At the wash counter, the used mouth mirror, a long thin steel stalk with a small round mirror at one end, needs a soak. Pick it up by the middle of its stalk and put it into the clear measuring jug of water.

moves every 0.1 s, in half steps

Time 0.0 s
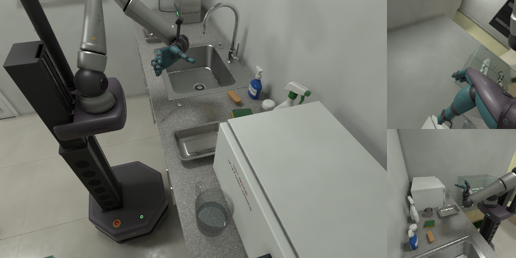C549 R487602408547486413412483455096t515488623i521606624m504606625r487607622l472604602e418564474

R498500496
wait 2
Re503496506
Re507492510
Re510490513
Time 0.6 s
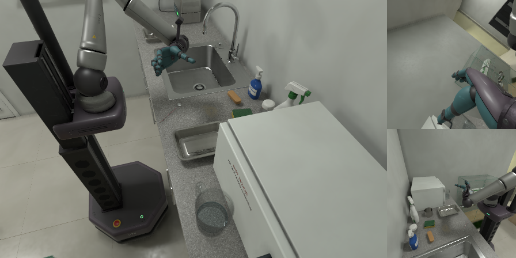C549 R487602408547486413412483455096t515488623i521606624m504606625r487607622l472604602e418564475

Re512490514
Re513488515
Re516486518
R497502497e519484521
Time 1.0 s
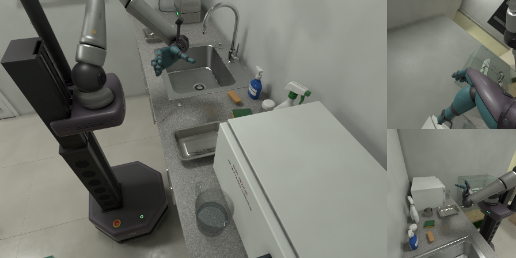C549 R487602408547486413412483455096t515488623i521606624m504606625r487607622l472604602e420562477

Re520484522
Re522482524
Re522482524
Re523482522
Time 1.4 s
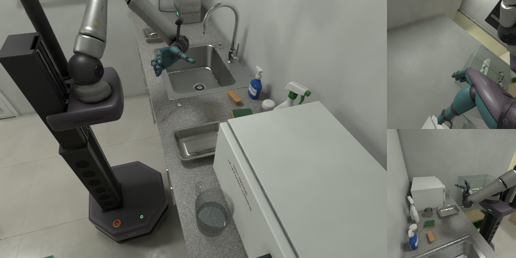C549 R487602408547486413412483455096t515488623i521606624m504606625r487607622l472604602e424559481

R500500497e523482522
Re524482521
Re524482521
Re523484519
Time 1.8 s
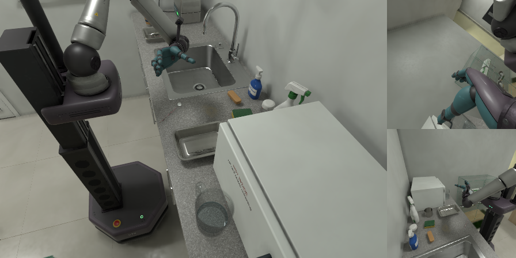C549 R487602408548486413412483455096t515488623i521606624m504606625r487607622l472604602e428556485

Re522486518
Re520486517
Re520486517
Re520486517
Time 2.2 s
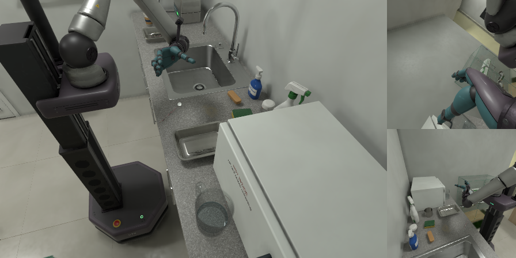C549 R487602408547486413412483455096t515488623i521606624m504606625r487607622l472604602e432553488

Re522486515
Re520486514
R498498496e520488514
Re519488512
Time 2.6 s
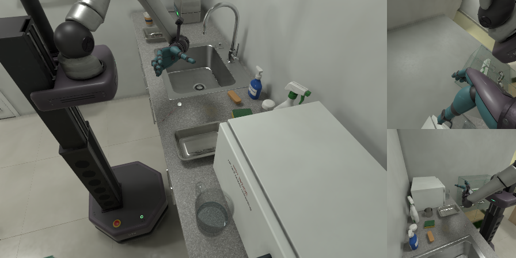C549 R487602408547486413412483455096t515488623i521606624m504606625r487607622l472604602e436551490

Re517490511
Re514492508
Re510494507
hold
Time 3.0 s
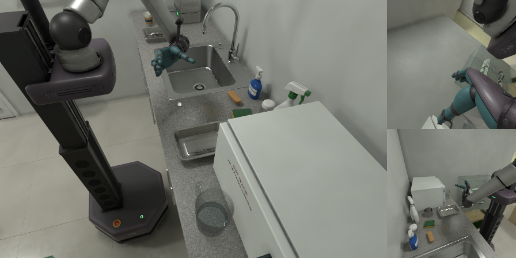C549 R487602408547486413412483455096t515488623i521606624m504606625r487607622l472604602e438550492

Re506494503
hold
hold
hold
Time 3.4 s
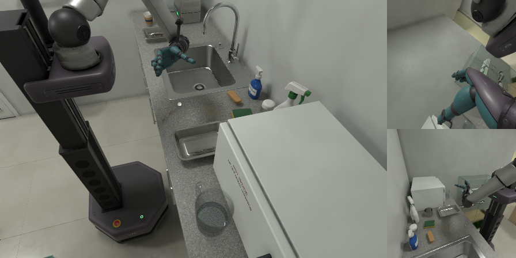C549 R487602408547486413412483455096t515488623i521606624m504606625r487607622l472604602e439549492

hold
Rm500499500
Ri498500500m500488501r500494501l500499500
Ri496500500m500457488r500467498l502482507
Ri495500500m502443464r502439474l505451500
Rm502458455r502446453l507438474
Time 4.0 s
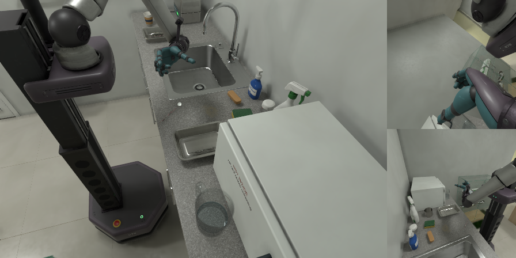C549 R487602408547486413412483455086t515488623i518605624m504573619r487582622l473592607e439549492

Ri498500500m502482467r504472453l505458452
Rl503486463
Rm500498493l500502483
Rm500500496l500501496
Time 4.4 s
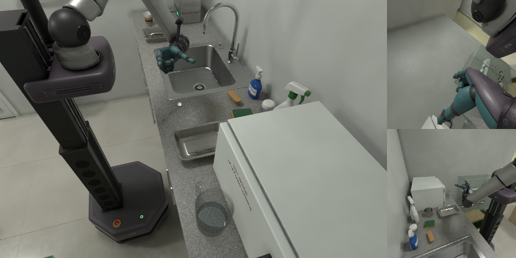C549 R487602408547486413412483455071t515488623i515605624m506543577r490539570l478539563e439549492

R496500499500498503500t500510501i500490501r500501496l501501497
R494504503502492507500t500512501i500489501
R489512509502486513500t500513500i500487499
R486518514503480520500t500510496i500487489
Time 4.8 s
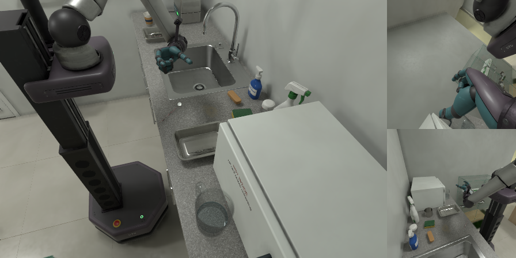C549 R487603409551489415415480452053t515500624i515593625m506544575r490540566l479540560e438549493

R485524519503474525500t500511490i500485483
R485530519502470530500t501512484i501489486
R483536520502468532500t501510486i501490493
R483538520504468534500t501512492i502490498
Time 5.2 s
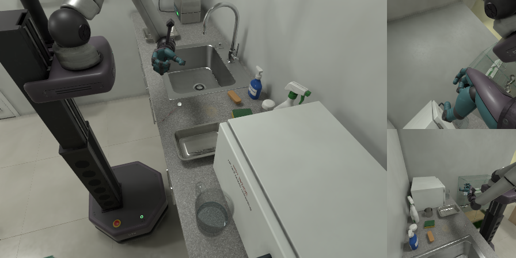C549 R485608413566500425428468438029t517515609i516575608m506544575r490540566l479540560e431548495

R483540520505468532500t500510497i501490499
R486544520505468532500t501511499i501495500
R488546521505468532500t500503500i500499500e459500511
R488548521505468532500t500502499i501494498m500500498r500500498l500500498
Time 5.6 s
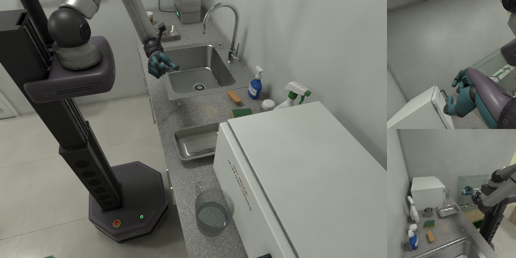C549 R483617418578516439449458425013t517527606i518567608m506544575r490540566l479540560e424547497

R488550521505468532500t500499500i500498500m500500499r500500499l500499500
R489554520505468532500t501502500r500500501
R492556520506470534500t501505499i501496499r500500499l500500499
R492558520506470534500t500502500i500500501m500500501r500500501l500501500
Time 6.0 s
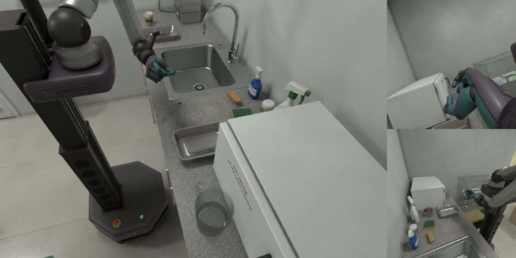C549 R482625422583531453470453417011t517528606i518564607m506543573r490540566l479539560e419548498

R493560521508470532500
R493562521508468532500r500500501l500500501
R495564523508468532500e473518510
R495566523506468534500e475522512
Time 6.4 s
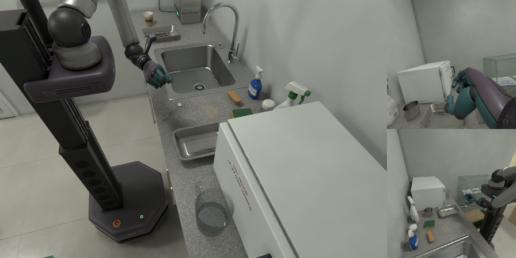C549 R481638428582551472499454411009t517529606i518564608m506543574r490540566l478539560e415550500

R495570526506470534500e478526512
R495572526508470535500e485526510
R496574524508470535500e509524505
R496574524506468534500e516526507
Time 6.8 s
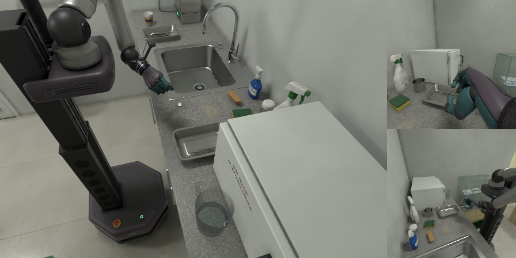C549 R480651433573567489524460412010t517529606i518564608m506543574r490540566l478539560e413555502

R496578524506468534500e528530505
R495578526508468532500e526538505
R493578521508468532500
R491576519508468532500
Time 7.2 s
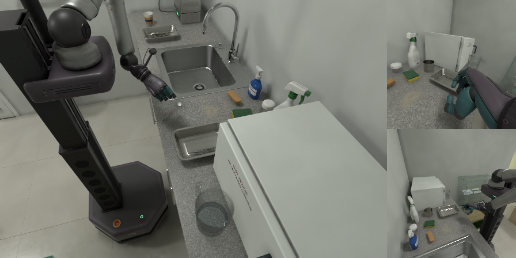C549 R479664438561579503545469416010t517529606i518564608m506543574r490540566l478539560e417561503

R485574513508466532500
R482572510509464531500
R480568506509464528500
R479560502509468525500
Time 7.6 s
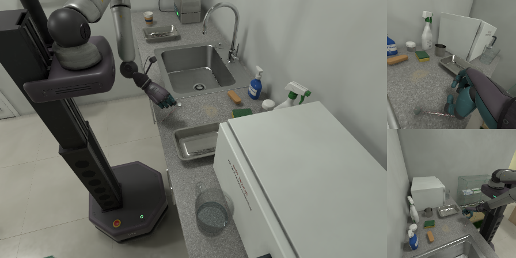C549 R476679442541589519568484428010t517529606i518564608m506543574r490540566l478539560e426570503

R480548498509470522500
R482536496509474520500
R483528495507480515500
R487520496506486511500
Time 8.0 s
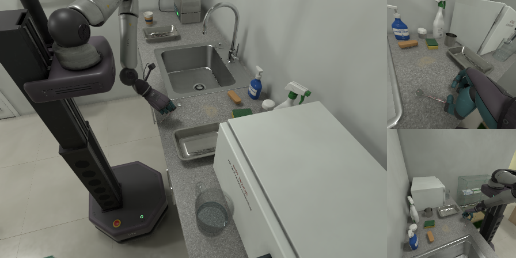C549 R473686442528592529579495438010t517529606i518564608m506543574r490540566l478539560e435577501

R490514496504490507500
hold
hold
hold
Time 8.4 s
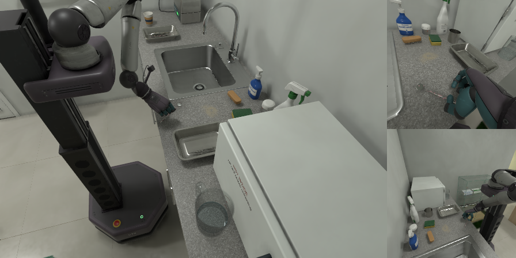C549 R471688442522592532582500443010t517529606i518564608m506543574r490540566l478539560e438580500

hold
hold
R498498496
hold
R498498496
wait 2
R502514504
R506528511
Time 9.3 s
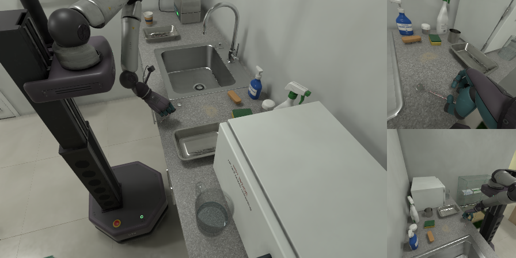C549 R471688442522592532582500443010t517529606i518564608m506543574r490540566l478539560e438580500

R506546514e489534503
R505552513
R500550506
R500540500
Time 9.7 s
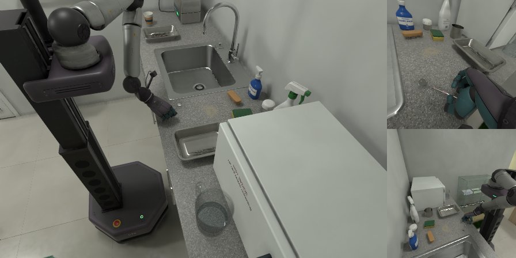C549 R472698444522592532582500443010t517529606i518564608m506543574r490540566l478539560e436586500

R500530497
R500520497
hold
R499504499
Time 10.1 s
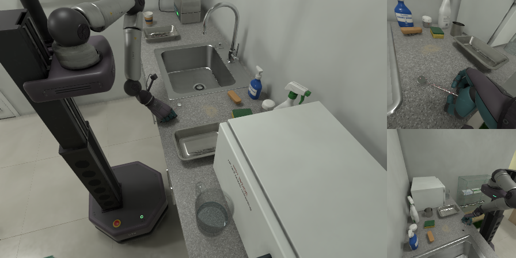C549 R473701444523592532582500443009t517529606i518564608m506543574r490540566l478539560e437590499

Rt500505501i500495500
hold
Rt500504500i500495500
Ri501495500
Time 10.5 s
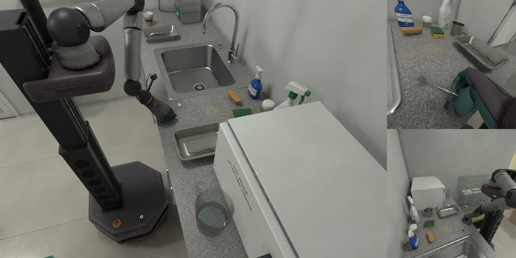C549 R472701444522592532582500443003t518533606i518559608m506543574r490540566l478539560e437590499

Rt500502500i501495500
Rt499502500i500495500
Rt499503500i500495500
Rt499503500i500495500
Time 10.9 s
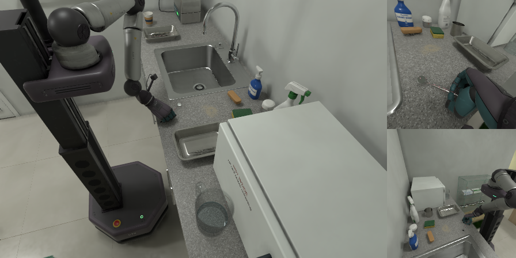C549 R473701444523592532582500443000t518536606i519553608m506543574r490540566l478539560e437590499

Rt500503500
Rt500499500i500499500
Rt500501499i501498498m500500499r500500499l501500499
Rt500503499i501497498m500500497r500500497l501500497
Rt500503499
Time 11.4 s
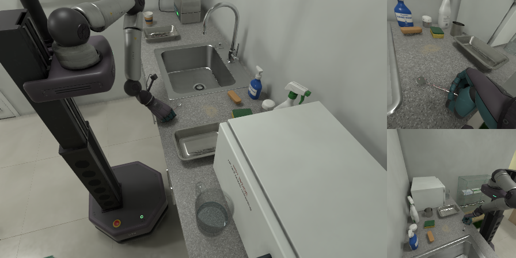C549 R473701444523592532582500443000t518536606i520552607m506543573r490540565l479539559e437590499

Rm500500497r500500497l500500497
Ri500496498m500500497r500500497
Rm500500497r500500497l500500498
Rm500500497r500500497l501501498
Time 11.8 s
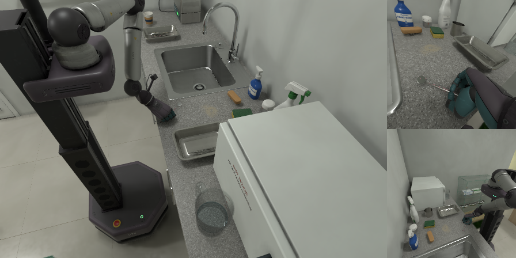C549 R473701444523592532582500443000t518536606i519552608m506543569r490540561l479539555e437590499

hold
Rm500500497r500501498l500501498
R499498499
R499490499
R499480499m500501499r500501499
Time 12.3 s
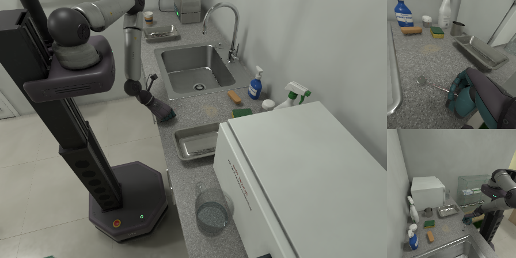C549 R472701444522592532582500443000t518536606i519552608m506543565r490541559l479541553e437590499

R500468497t500502499i500498499m500501500e494472506
R500458497m500500501r500501500l500500501
R498450496m500500502r500500501
R497444497m500500502r500500502
